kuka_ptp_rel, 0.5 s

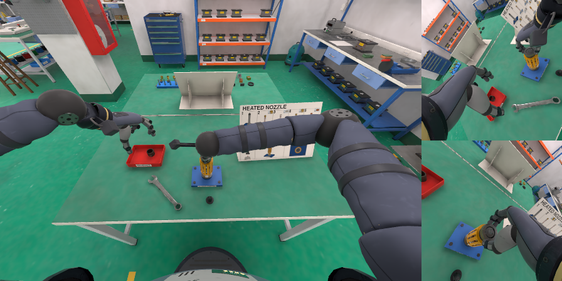R joints 84 16 -101 108 43 -84 101, 497 21 184, 0 1 -100, 100 -2 0, 39, tips 16 19 124, 24 73 125, 7 74 125, -10 43 56, -22 42 51. L joints 86 74 -80 127 78 -62 26, 466 240 309, 0 0 -100, -87 49 0, 80, tips 15 1 125, 24 -94 126, 6 -94 125, -10 -41 67, -21 -39 60. Torso joints 775. Base. Head 0 48. Camera 129 1 685, 67 0 -74, 0 -100 0

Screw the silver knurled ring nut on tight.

R: PTP_REL {A1 0.82, A2 -15.24, A3 -0.18, A4 -20.74, A5 20.52, A6 -21.96, A7 41.26}
R: GRIP(24.3)
R: SET_thumb({thumb_x -1.0, thumb_y -8.6, thumb_z 3.1})
R: SET_index({index_x 0.5, index_y 3.6, index_z 1.1})
R: SET_middle({middle_x -0.3, middle_y 4.3, middle_z 1.3})
L: PTP_REL {A1 -0.07, A2 -0.03, A3 -0.06, A4 0.13, A5 -0.22, A6 0.05, A7 0.18}
SET_torso({t1 1.0})
